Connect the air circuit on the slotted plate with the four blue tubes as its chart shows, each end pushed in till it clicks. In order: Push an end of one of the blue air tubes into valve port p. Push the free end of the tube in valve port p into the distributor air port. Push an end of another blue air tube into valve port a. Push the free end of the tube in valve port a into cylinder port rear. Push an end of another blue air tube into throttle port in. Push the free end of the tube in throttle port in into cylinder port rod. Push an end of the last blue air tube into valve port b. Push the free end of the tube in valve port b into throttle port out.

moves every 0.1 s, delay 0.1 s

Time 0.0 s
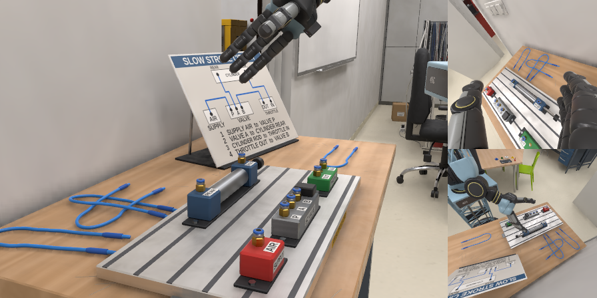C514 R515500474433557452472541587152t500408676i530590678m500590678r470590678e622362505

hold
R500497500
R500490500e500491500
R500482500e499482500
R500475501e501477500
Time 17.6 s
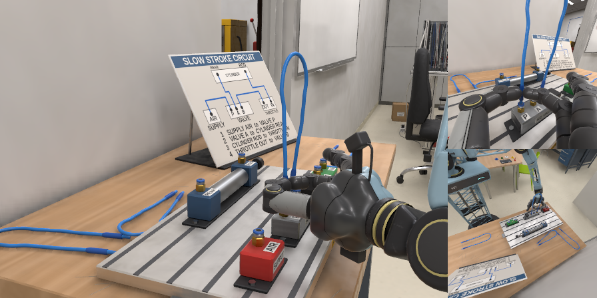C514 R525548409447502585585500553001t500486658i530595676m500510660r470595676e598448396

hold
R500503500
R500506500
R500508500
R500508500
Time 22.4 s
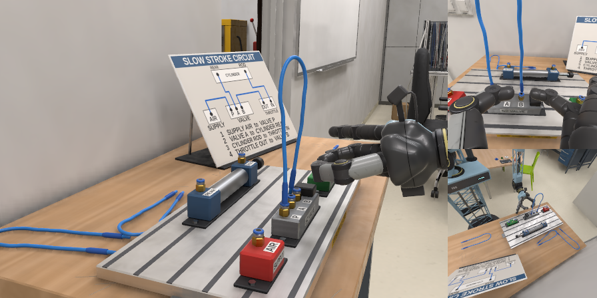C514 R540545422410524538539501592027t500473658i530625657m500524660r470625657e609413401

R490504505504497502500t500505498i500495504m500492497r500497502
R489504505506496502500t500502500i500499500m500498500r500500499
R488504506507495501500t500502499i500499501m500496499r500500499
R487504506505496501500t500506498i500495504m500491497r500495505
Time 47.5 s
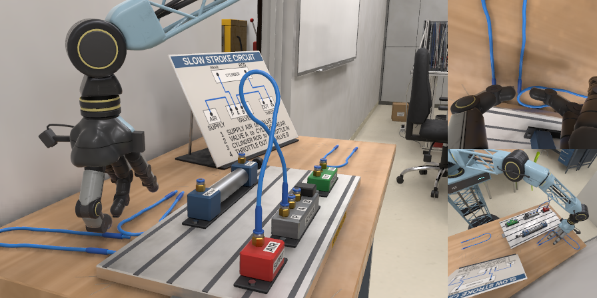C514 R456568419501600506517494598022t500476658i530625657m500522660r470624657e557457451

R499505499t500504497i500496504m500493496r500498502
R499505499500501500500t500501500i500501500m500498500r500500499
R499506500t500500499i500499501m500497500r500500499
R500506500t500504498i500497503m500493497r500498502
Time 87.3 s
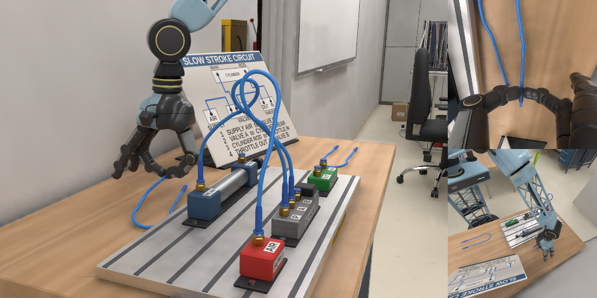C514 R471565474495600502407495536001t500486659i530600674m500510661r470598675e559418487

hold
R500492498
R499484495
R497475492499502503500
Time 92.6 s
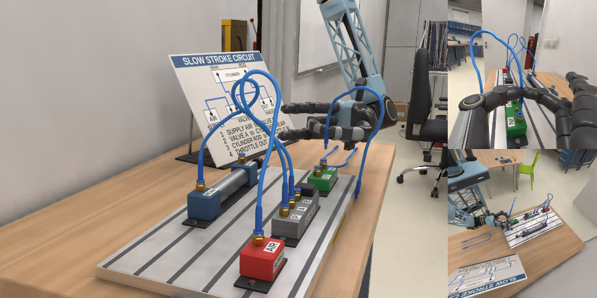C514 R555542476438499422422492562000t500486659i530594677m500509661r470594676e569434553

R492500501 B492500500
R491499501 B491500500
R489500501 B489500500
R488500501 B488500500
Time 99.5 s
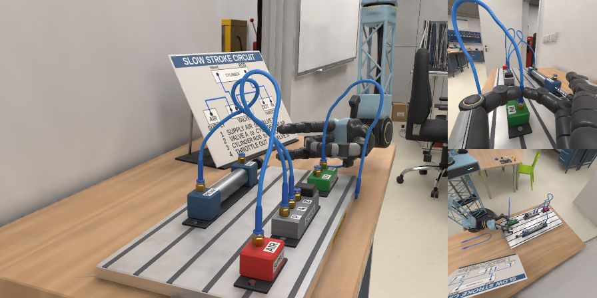C514 R554552477438496422422501562000t500486659i530594677m500509661r470594676e609440543

R500500500
R500499500
R500497500
Rt500514491i500499500m500480487r500499501
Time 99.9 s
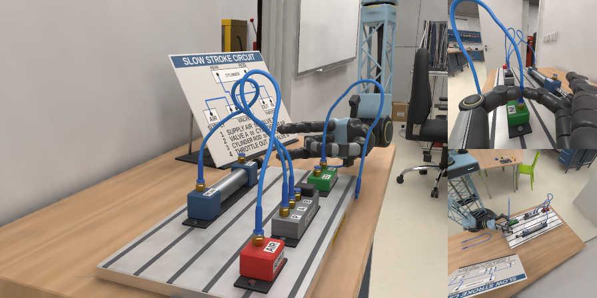C514 R554552477438497422422501562000t500486659i530594677m500509661r470594676e609439543

R500497500500500500500
Rt500515490m500478485
Rt500516488i500501500m500476483
Rr500501499
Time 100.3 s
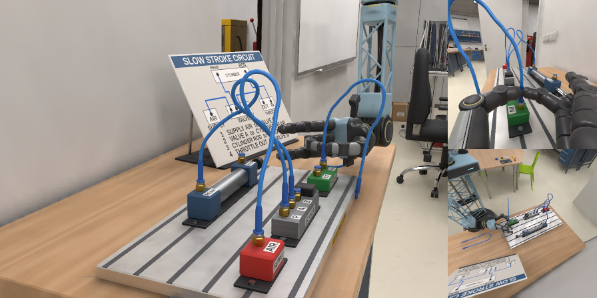C514 R554552477438497422422501562000t500486659i530593677m500509661r470594677e609439543

hold
hold
R500502499
R500505499t500513492m500481488
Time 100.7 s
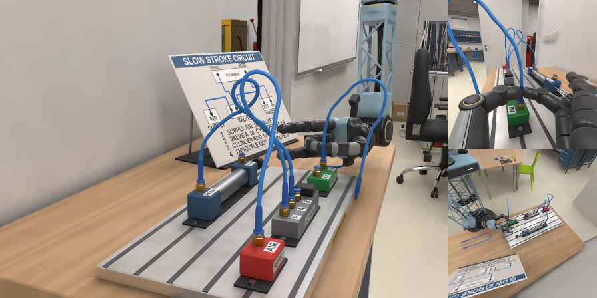C514 R554552477438497422422501562000t500486659i530594677m500509661r470594676e609439543

R500506500t500504497m500493496
R500505500t500499500m500500501
Rm500501500
Rt500499500
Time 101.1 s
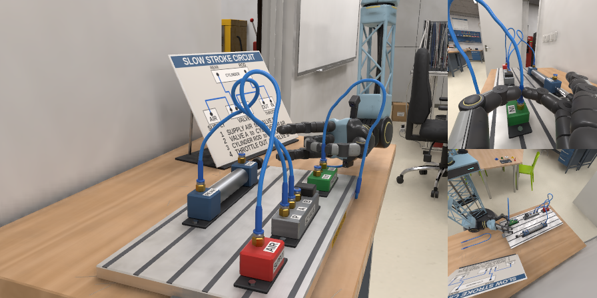C514 R554552477438497422422501562001t500485659i530594677m500509661r470595676e609440543

R501501500t500498500m500502500
R501500502t500496500m500504500
R504498505t500493500i500510495m500508500r500510495
R507496508t500495499i500517491m500507499r500517491
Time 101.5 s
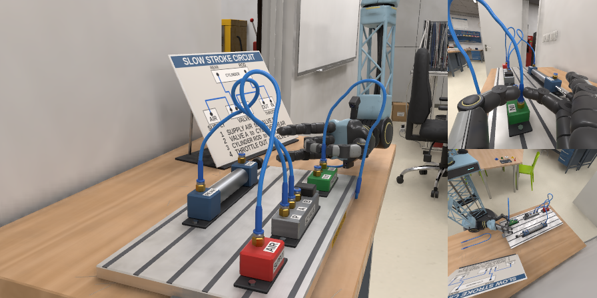C514 R554553477438497422422501562005t500483659i530594677m500512661r470595676e609440543

R512494510502502496500t500498499i500517490r500517490
R516493511505505492500i500516489r500516489
R518495508508509487500i500513490r500513491
R518500505510512482500t500499500i500511491m500501500r500509493
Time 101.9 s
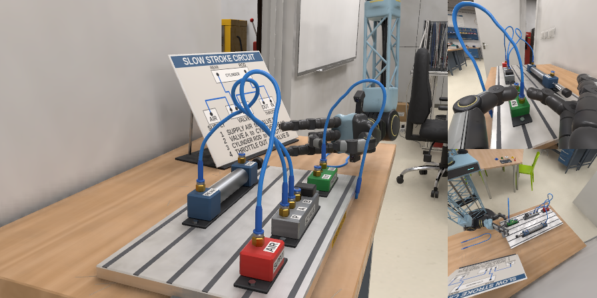C514 R558551481435503424424503565016t500479658i530613666m500518660r470613666e611434544

R515504501511514479500t500496500i500507494m500504500r500506495
R513506499512516478500t500494500m500506499
R512507498512517479500r500503497e505455461
R512507497511517480500i500501499m500503500e504459455
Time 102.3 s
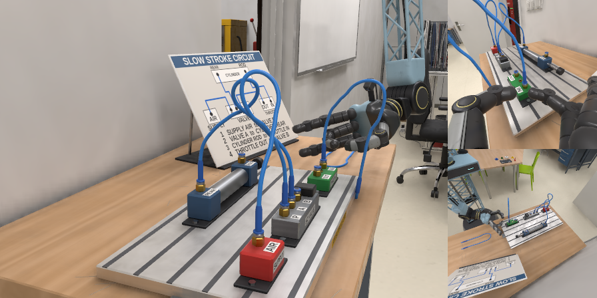C514 R565553483426533441441512580022t500476658i530623658m500522660r470620661e615415536

R512507496511518481500
R513506495510519482500r500503497
R513504494510520485500r500503497
R513503493509519489500r500503497
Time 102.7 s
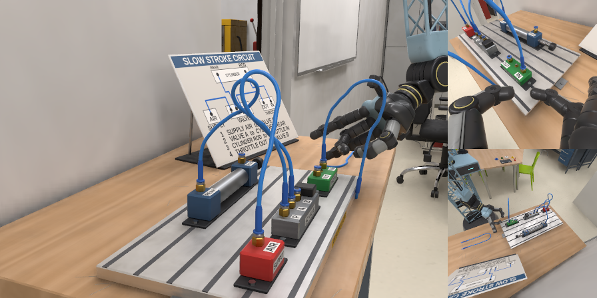C514 R570556482427559466467512594027t500474657i530624657m500524660r470619662e616400518

R513502490509518491500r500507494
R512500488509518494500
R512498487509519496500r500508493
R511497485509519499500r500503497
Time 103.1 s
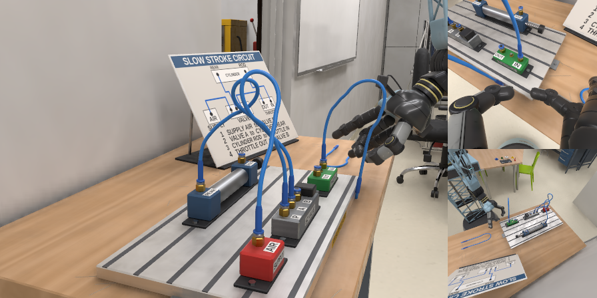C514 R576557480430571493494504600028t500473658i530624657m500524660r470622660e617393496

R509497483509518502500
R508496482509517505500e503508433
R506497480509518509500
R504497478510518513500
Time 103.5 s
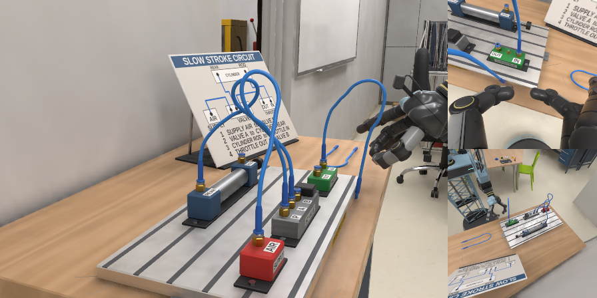C514 R580556474430570518519494598028t500473658i530624657m500524660r470625657e618393471

R502499477511518516500
R500501477511517520500
R498503477510516522500
R497506478510513523500
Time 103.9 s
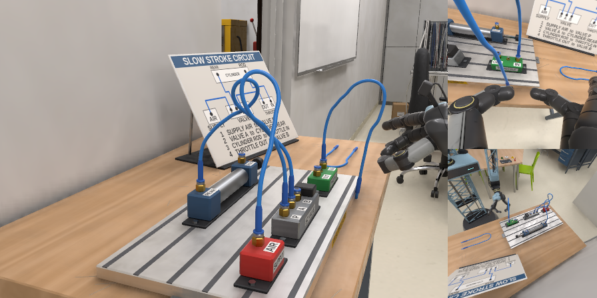C514 R581555466426550544545489589028t500473658i530624657m500524660r470625657e617406445

R496509481508510521500
R495512486506507517500
R493512493504504512500
R493509499
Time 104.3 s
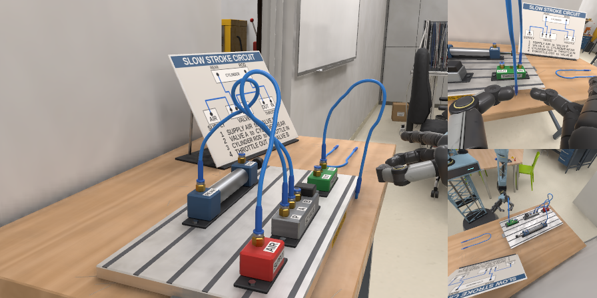C514 R580557459424524560561494579028t500473658i530624657m500524660r470625657e616427427

R495505502
hold
R499501501
hold
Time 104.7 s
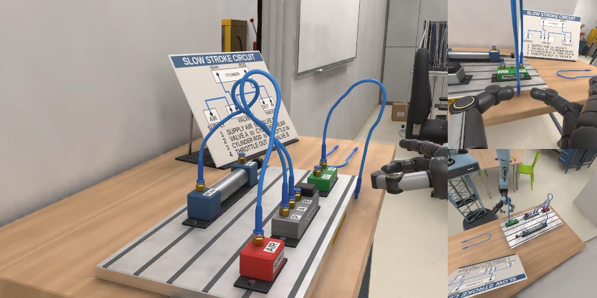C514 R578560459423519561562496578028t500473658i530624657m500524660r470625657e616433425

hold
hold
R497500501t500503500m500497500
R493501502t500502500m500497499r500499501
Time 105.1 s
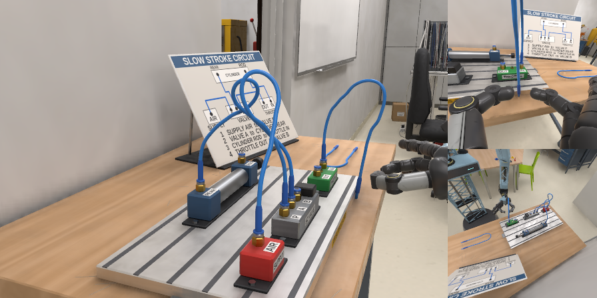C514 R578560459423519561562496579028t500473658i530624657m500524660r470625657e615433425

R490501504501501500500t500505498i500496503m500491496r500495504
R488502505t500502500i500501500m500498500r500501500
R488502507501501499500t500502499i500500501m500497499r500500501
R488503508501500499500t500505498i500496504m500492497r500495504
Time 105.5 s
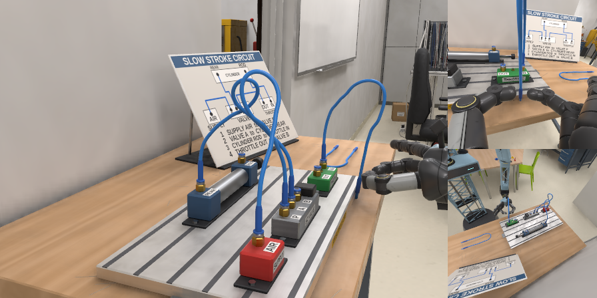C514 R573561461424518562563495578019t500477657i530624657m500519659r470623658e614434426

R489502507t500499500i500499500m500501501r500501499
R492502506t500500501i500501499m500502502
R494501505t500498502
R497501504t500501500i500504496m500498500r500504496
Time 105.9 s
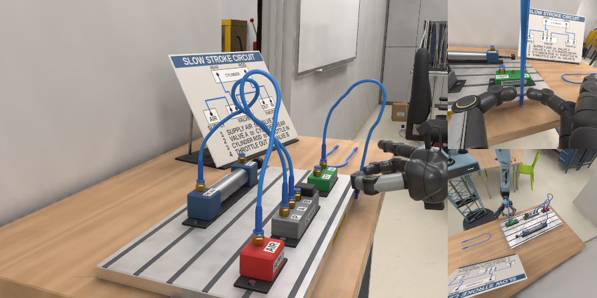C514 R569562463424518562563494578017t500478657i530620661m500518659r470620661e613434429

R498500502t500502501i500504496m500500501r500504496
Rt500503500i500503497m500499500r500504497
Rt500505499i500501499m500495498r500502498
Rt500503500i500504496m500498500r500504496
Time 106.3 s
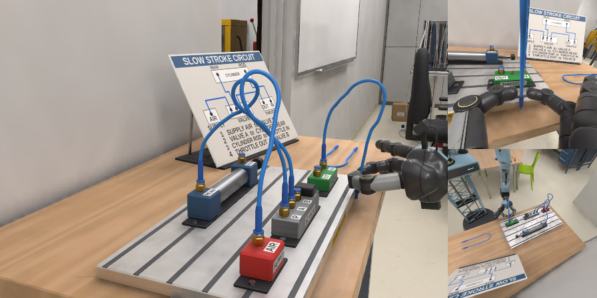C514 R568562464424518562562494578014t500480658i530620661m500517660r470622660e613434429

Rt500504500m500496501
Rt500504501m500497502
Rm500496501
Rt500504500m500495500
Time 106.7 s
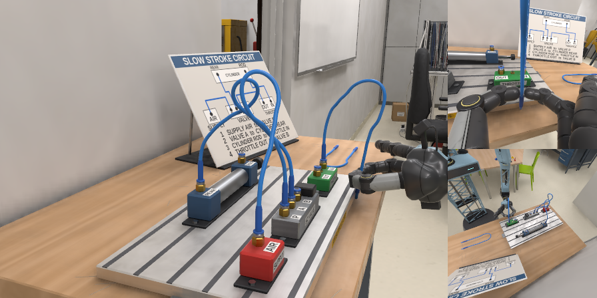C514 R568562464424518562562494578005t500484658i530619662m500513660r470624657e613434429

Rt500505500m500494500
Rm500494499
Rt500503497m500494496r500499501
Rt500510494i500502498m500484490r500495505
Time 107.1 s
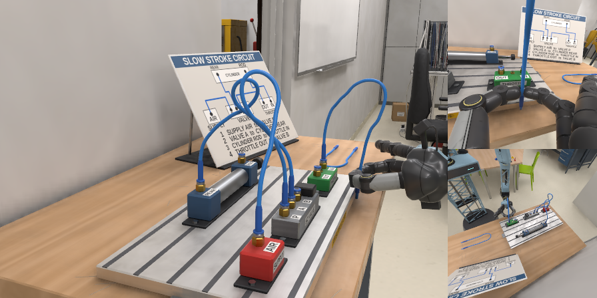C514 R568562464424518562562494578003t500485660i530619662m500511662r470625657e613434429

Rt500515490i500498502m500476484r500493506
Rt500516490i500495504m500475483r500493506
Rt500514491i500493505m500478485r500492506
Rt500510494i500492506m500483490r500492506
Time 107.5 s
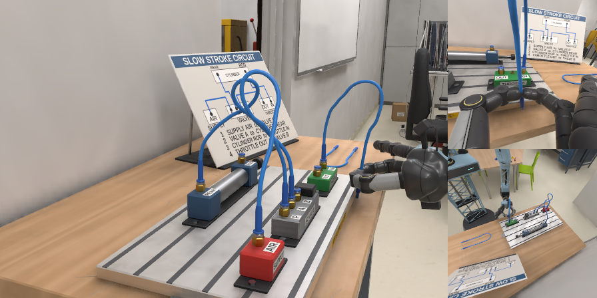C514 R568562464424518562562494578000t500487657i530615665m500509660r470618663e613434429

Rt500506497i500492505m500489494r500492506
Ri500494504m500488494r500492505
Rt500507496i500497502m500488493r500492505
Ri500496502m500487492r500493504
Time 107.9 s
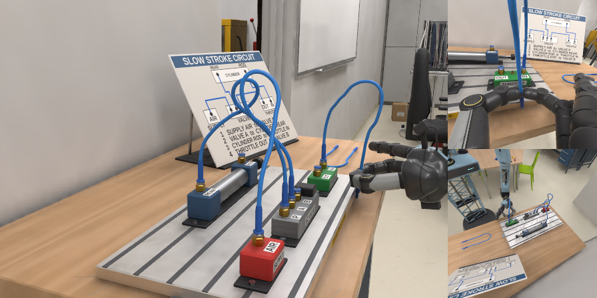C514 R568562464424518562562494578000t500487658i530606671m500509660r470608670e613434429

Rt500508495i500498501r500493504
Rm500486492
Rt500509495i500497501r500496502
Ri500497501m500485491
Ri500497501r500498501
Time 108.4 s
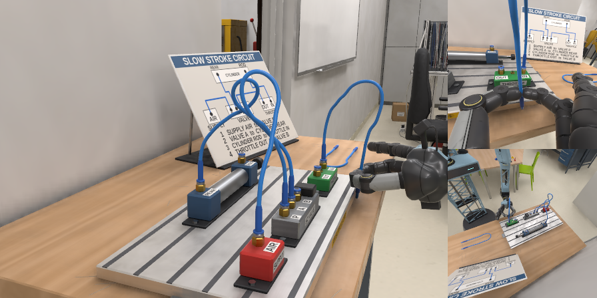C514 R568562464424518562562494578000t500487658i530602673m500509660r470599675e613434429

Ri500496502r500498501
Ri500495502m500484490
Rt500510494
Ri500497501r500499500
hold
Rr500499500
Rr500498501
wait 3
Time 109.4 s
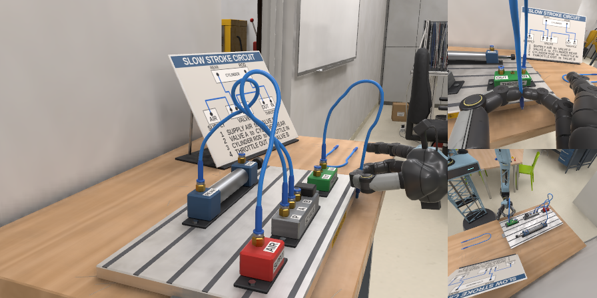C514 R568562464424518562562494578000t500487658i530595676m500509660r470594677e613434429

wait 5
Rt500507496i500498501m500488493r500499500
Ri500499501
hold
hold
Rr500501500
Ri500500499
hold
hold
Ri500501500
hold
R500498500
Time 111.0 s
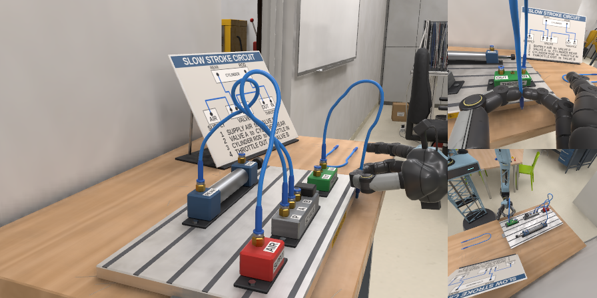C514 R568562464424518562562494578000t500487658i530595676m500509660r470595677e613434429

R500492500
R501485500
R500476500
R500469502
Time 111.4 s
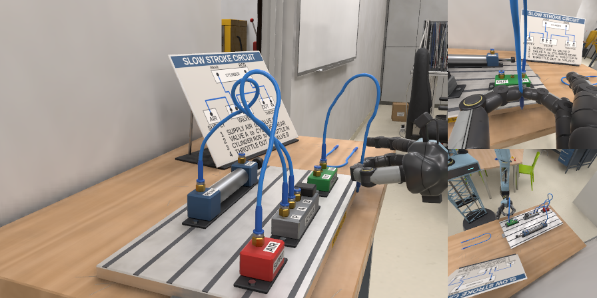C514 R569558464424518562562494578000t500487658i530595676m500509660r470595677e613431430

R501460506499498498500
R505459513499496496500
R511466525498493494500
R512478536498490492500
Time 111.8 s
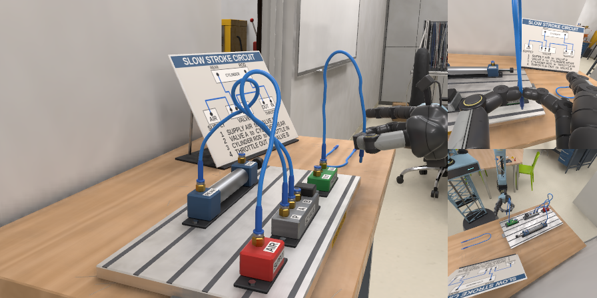C514 R570542467422522559559493581000t500487658i530595676m500509660r470595677e618414435

R506488542497487491500
R499496543497486491500t500508496m500487493
R492502542497486491500t500509495m500485491
R485504540497485492500t500511494m500482489e495486544
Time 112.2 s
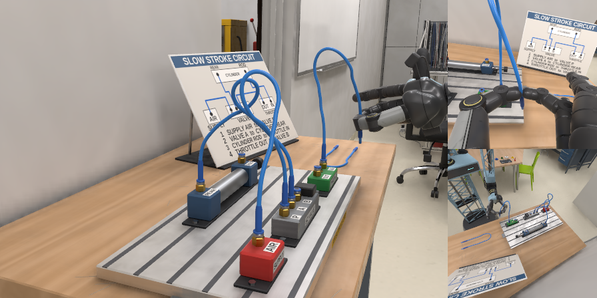C514 R571538484416534542541489590000t500487658i530594676m500509660r470595677e619400450

R478502537497484493500t500512492m500480487
R473500533497483494500t500513492m500478486
R468497528496483495500t500515491m500476484
R464494524496482496500
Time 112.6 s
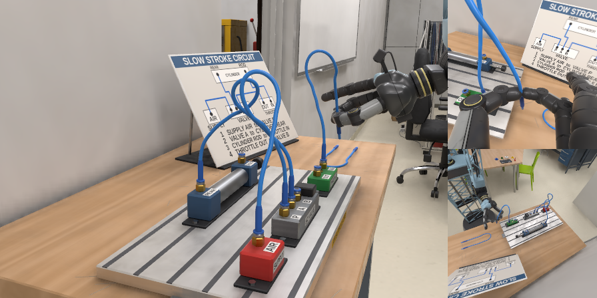C514 R562539498413544522519490598000t500487658i530594676m500508660r470594677e617395469

R462491519496482496500m500477484
R461490513495482497500e507489542
R461489505495481499500e505493537
R460490498495481500500e503499534
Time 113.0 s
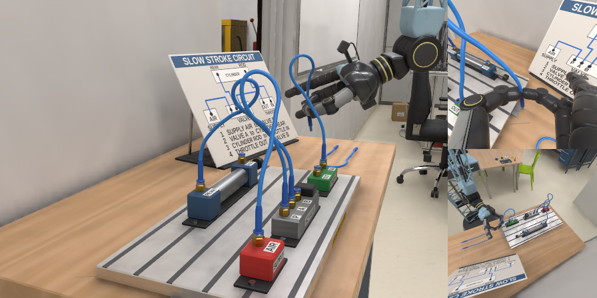C514 R546536505412548497494495600000t500487658i530594676m500508660r470594677e620389488

R460490493494481501500e500503531
R461490490494481502500
R462492487494482503500
R464494482494482504500
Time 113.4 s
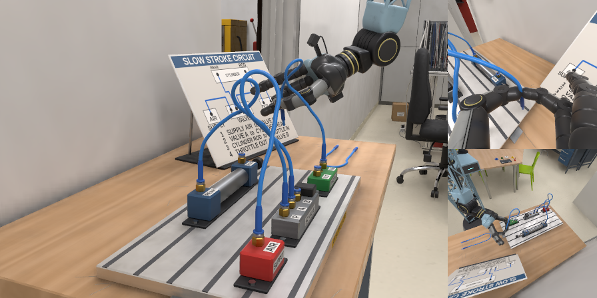C514 R530532501416545471468502595000t500487658i530594676m500508660r470594677e620390501

R468495475493482504500
R472495469494483505500
R475496463494486505500e486521500
R477498459495488505500e486520493
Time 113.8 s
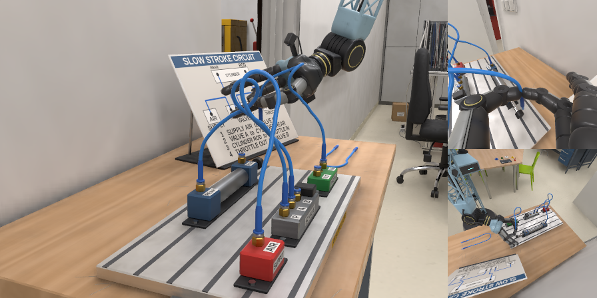C514 R518530490424538448446506584000t500487658i530594676m500508659r470594677e616397508

R479499457496491504500e488517490
R482501462497494503500e490514489
R486504470
R490508479
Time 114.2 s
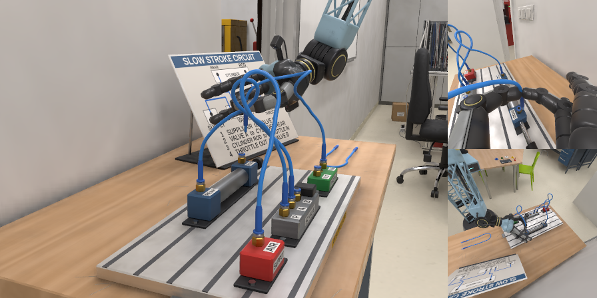C514 R510530474429531437436508576000t500487658i530594676m500508659r470594677e611404504

R495509488
R499508497500500500500
R500504500
hold
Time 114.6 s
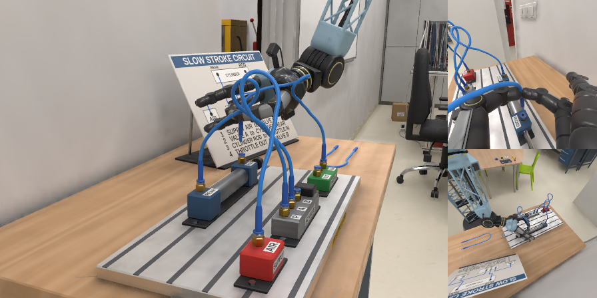C514 R508534469429531437436508576000t500487658i530594676m500508659r470594677e608408502

hold
hold
hold
hold
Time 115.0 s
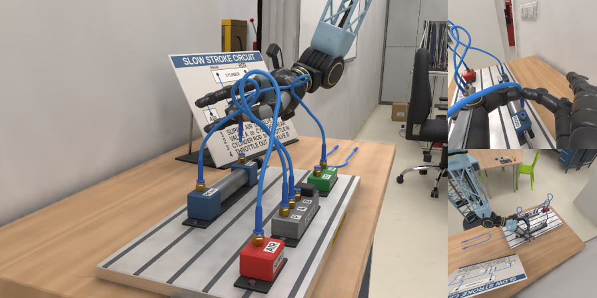C514 R508534469429531437436508576000t500487658i530594676m500508659r470594677e608408502

hold
R501503502499500498500
R502507503499500496500
R502509503499500496500
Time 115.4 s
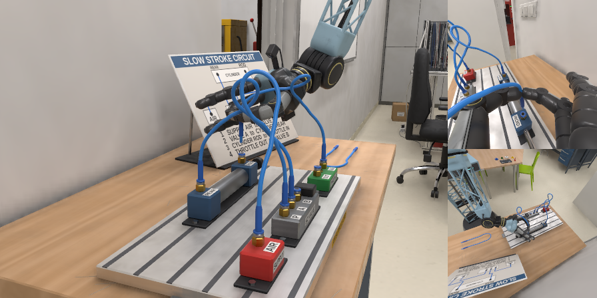C514 R509534470429532437436509576000t500487658i530594676m500508659r470594677e608409502

R501509501
R500509500
R499507499500500499500
R499506499
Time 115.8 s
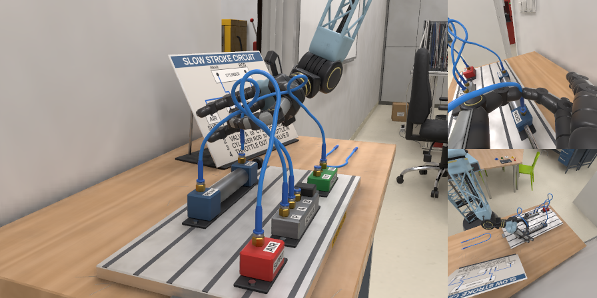C514 R509538470430533436436512576000t500487658i530594676m500508659r470594677e607411503

R499505499
R499505499
R500503500
hold
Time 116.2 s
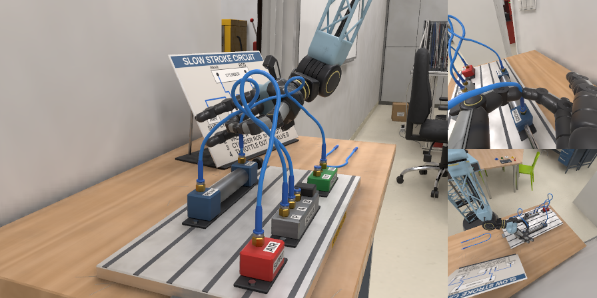C514 R508540470431534436436512576000t500487658i530594676m500508659r470594677e606413503

R501501500
hold
hold
hold
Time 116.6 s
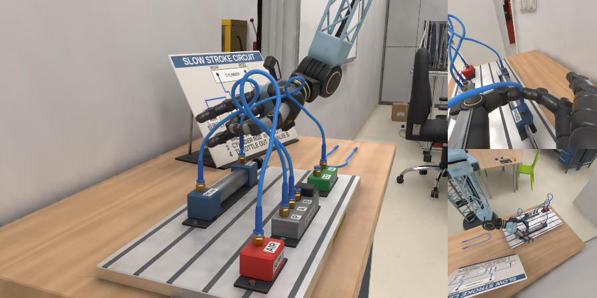C514 R509541470431534436436512576000t500487658i530594676m500508659r470594677e606413503

R500503500
R500506500
R500509500
R500510500
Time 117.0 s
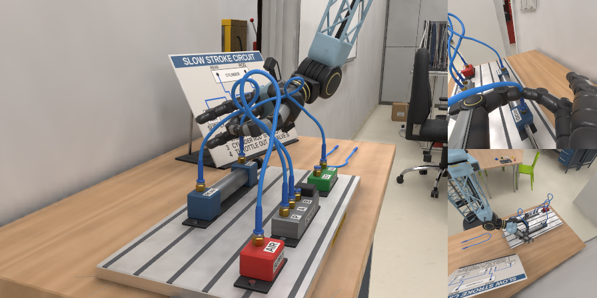C514 R509542470431534436436512576000t500487658i530594676m500508659r470594677e606414503

R500509500
R500510500
Rm500477485
hold
